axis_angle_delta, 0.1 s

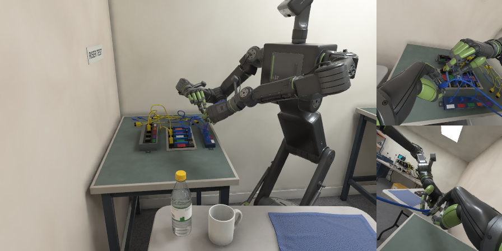R 456 -166 215, 9 69 -72, 29 68 68, 16, tips 15 25 124, 15 69 126, 6 43 75, -10 40 66, -21 39 60. L 448 -122 182, -29 -69 -67, -94 33 6, 12, tips 15 -31 124, 24 -59 125, 6 -58 125, -10 -43 56, -22 -42 50. Base. Camera 1169 701 553, -55 -76 -35, -81 59 -1

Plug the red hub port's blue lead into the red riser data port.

right position: 0.1 0.2 -0.2; rotation: -0.77 0.39 -0.51 0.2; thumb: 0.0 0.0 0.0; index: 0.0 0.1 0.0; middle: 0.0 0.0 0.0; ring: 0.0 0.0 0.0; little: 0.0 0.0 0.0
left position: 0.0 0.0 0.0; gripper: 0.0; thumb: 0.1 -1.3 -0.4; index: -0.1 0.6 -0.2; middle: 0.0 0.7 -0.3; ring: 0.0 0.0 0.0; little: 0.1 0.0 0.1
base: 0.0 0.0 0.0
